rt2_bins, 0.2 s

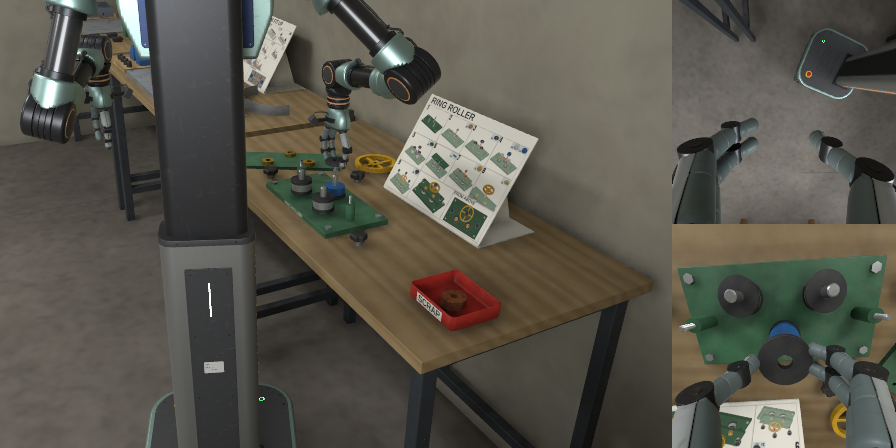R 230 -336 991, 0 1 -100, 93 37 0, 51, tips 0 -34 145, 12 33 146, -12 34 146. L 283 271 1041, 0 0 -100, -95 -33 0, 55, tips 0 37 145, 12 -35 147, -12 -36 147. Base. Camera -1536 -80 1687, 88 -13 -45, -13 -99 3

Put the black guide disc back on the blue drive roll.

0 127 128 121 128 128 128 182 128 128 128 128 128 128 128 128 128 128 128 128 128 128 128 141 128 128 128 128 128 128 128 128 128 128 128 128
